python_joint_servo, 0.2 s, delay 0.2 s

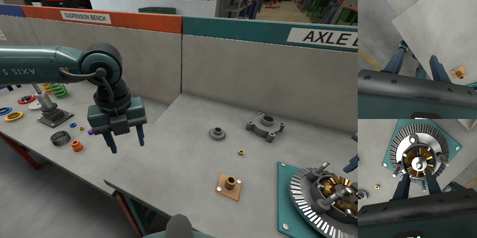R joints 122 96 -107 129 -84 103 -76, 297 -397 161, 1 -1 -100, -94 -34 -1, 35. L joints 110 40 -101 117 -76 85 -85, 385 133 164, 0 0 -100, 36 -93 0, 58. Torso joints 356. Base. Camera 114 0 474, 77 0 -64, 0 -100 0
right.servo_j([2.121, 1.680, -1.872, 2.243, -1.474, 1.795, -1.335])
right.gripper.move(0.035)
left.servo_j([1.918, 0.705, -1.766, 2.036, -1.321, 1.488, -1.482])
left.gripper.move(0.058)
torso.move(0.356)
base.move(0.000, 0.000, 0.000)

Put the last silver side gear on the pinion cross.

right.servo_j([2.120, 1.320, -1.949, 2.090, -1.393, 1.641, -1.166])
right.gripper.move(0.048)
